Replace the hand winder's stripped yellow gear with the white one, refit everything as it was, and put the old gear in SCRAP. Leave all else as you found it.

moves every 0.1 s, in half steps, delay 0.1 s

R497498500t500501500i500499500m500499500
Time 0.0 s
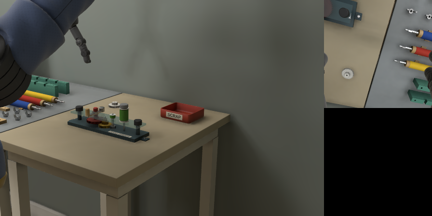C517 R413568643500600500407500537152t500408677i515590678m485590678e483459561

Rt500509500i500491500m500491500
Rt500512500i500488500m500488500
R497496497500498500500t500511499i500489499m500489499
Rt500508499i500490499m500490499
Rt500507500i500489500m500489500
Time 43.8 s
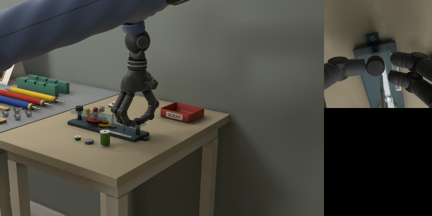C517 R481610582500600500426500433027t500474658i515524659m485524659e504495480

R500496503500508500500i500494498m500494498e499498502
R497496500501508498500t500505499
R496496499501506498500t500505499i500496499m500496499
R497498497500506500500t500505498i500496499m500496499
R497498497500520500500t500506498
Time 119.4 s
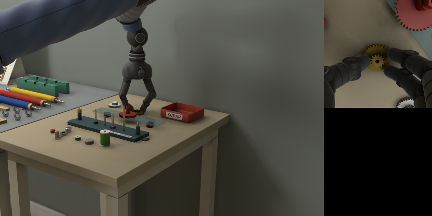C517 R477615646500600500402500479024t500476676i515523678m485522678e482501541

R496474499i500504500m500505500
R490464505500496500500i500502500m500502500
R481460513500486500500t500500501
R463460531500468500500t500501500i500499500
R443464551500450500500
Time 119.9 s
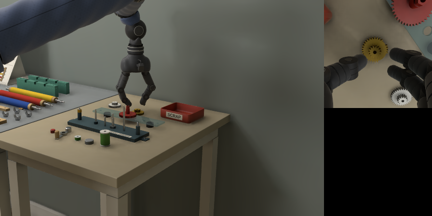C517 R474607649500600500405500467032t500472677i515527678m485527678e479496543

R424478566500434500500e430478569
R417490571500428500500e423482573
R425502565501434498500
R441512550501446498500
R464520530500466500500
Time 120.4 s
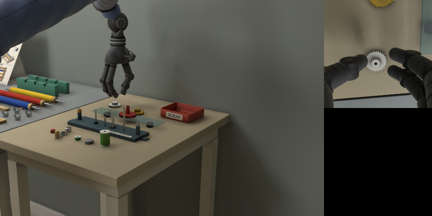C517 R455606666501600499439500421031t500472676i515526678m485527678e461491559

R481518516502484501500
R493512505
hold
hold
hold
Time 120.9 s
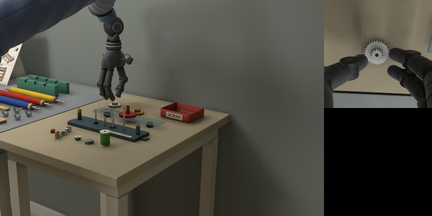C517 R453609668500600500445500416031t500472676i515526678m485527678e460493562

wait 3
R497496497
hold
R498496499
hold
R497500500
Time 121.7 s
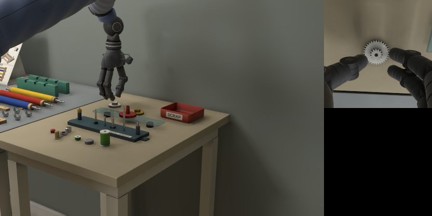C517 R453609668500600500445500417031t500472676i515526678m485527678e460493561

R498506499
R500512497
R500520497
R498524499
R497524500
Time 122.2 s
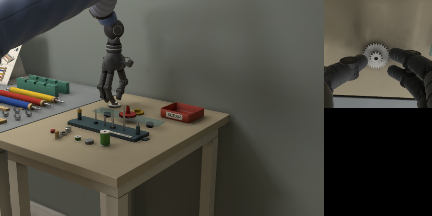C517 R454613668500600500445500417031t500472676i515526678m485527678e461496562

R497518500
R497508500
hold
Rt500499501
Rt500502501i500496500m500496500
Rt500503501i500495500m500495500
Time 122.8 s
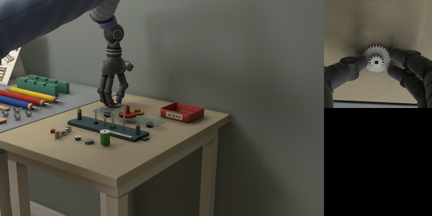C517 R454616668500600500445500417030t500473676i515526678m485527678e462497562

Rt500504500i500495500m500495500
Rt500505500i500495500m500495500
Rt500501500i500499500m500499500
Rt500506498i500495498m500495498
Rt500512496i500491497m500491497
Rt500516494i500487495m500487495
hold
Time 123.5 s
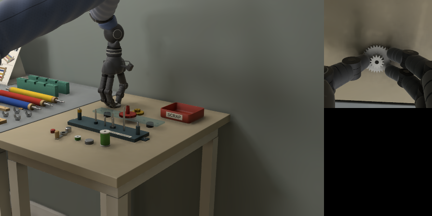C517 R454615668500600500445500417024t500476676i515523678m485522678e461497562

hold
R497492497
R497480495
R497464479
R495452456
R498448426e535458441
R499450404e546454423
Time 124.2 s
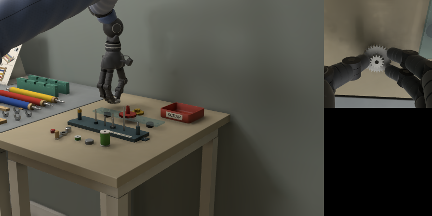C517 R454607659500600500445501417024t500476676i515523678m485522678e466489553

R499456391
R498462387
R498468387
R499472385
R497476384e543478405
